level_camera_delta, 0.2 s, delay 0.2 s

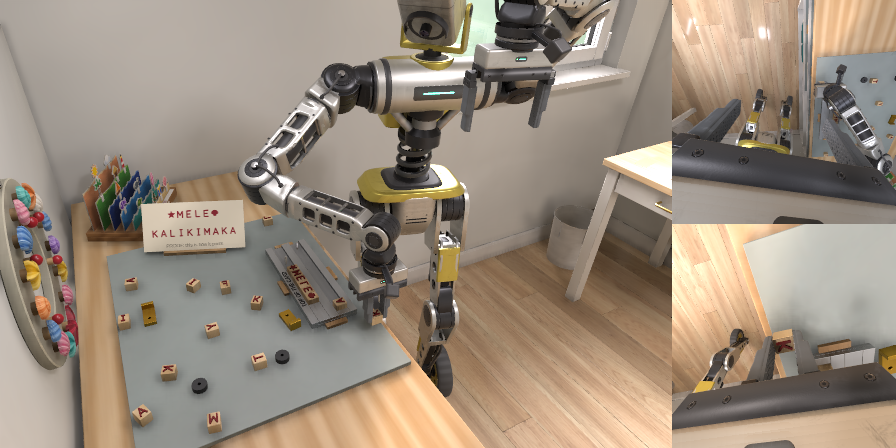R 88 715 755, 0 100 0, -91 0 -43, 25. L 276 291 767, 0 100 0, -99 0 -16, 110. Base. Camera 766, 0 54 84, 100 0 0

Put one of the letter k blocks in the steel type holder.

R490475508500460501476 L500500500 B500500500
